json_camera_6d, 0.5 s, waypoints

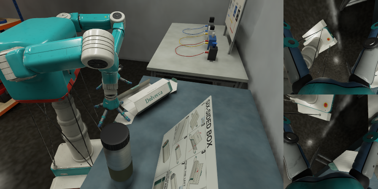R -160 116 906, -6 81 59, 90 31 -32, 126, tips 0 -105 99, 105 0 99, 0 105 99, -104 0 100. L -170 -38 1063, 1 75 66, 97 -17 18, 126, tips 0 105 99, 104 0 100, 0 -104 100, -104 0 101. Base. Camera 1430, -2 -80 -60
{"right": {"position": [-0.160, 0.116, 0.906], "rotation": [0.441, -0.504, 0.743, 0.895, 0.306, -0.324], "gripper": 0.126, "thumb": [0.000, -0.105, 0.099], "index": [0.105, 0.000, 0.099], "middle": [0.000, 0.105, 0.099], "ring": [-0.104, 0.000, 0.100]}, "left": {"position": [-0.170, -0.038, 1.063], "rotation": [-0.246, -0.636, 0.732, 0.969, -0.169, 0.179], "gripper": 0.126, "thumb": [0.000, 0.105, 0.099], "index": [0.104, 0.000, 0.100], "middle": [0.000, -0.104, 0.100], "ring": [-0.104, 0.000, 0.101]}, "base": [0.000, 0.000, 0.000]}

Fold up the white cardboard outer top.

{"right": {"position": [-0.161, 0.118, 0.907], "rotation": [0.435, -0.491, 0.755, 0.897, 0.312, -0.314], "gripper": 0.126, "thumb": [0.000, -0.106, 0.098], "index": [0.106, 0.000, 0.097], "middle": [0.000, 0.106, 0.097], "ring": [-0.106, 0.000, 0.098]}, "left": {"position": [-0.166, -0.034, 1.061], "rotation": [-0.249, -0.633, 0.733, 0.968, -0.171, 0.182], "gripper": 0.126, "thumb": [0.000, 0.105, 0.099], "index": [0.105, 0.000, 0.099], "middle": [0.000, -0.105, 0.099], "ring": [-0.111, 0.000, 0.091]}, "base": [0.000, 0.000, 0.000]}
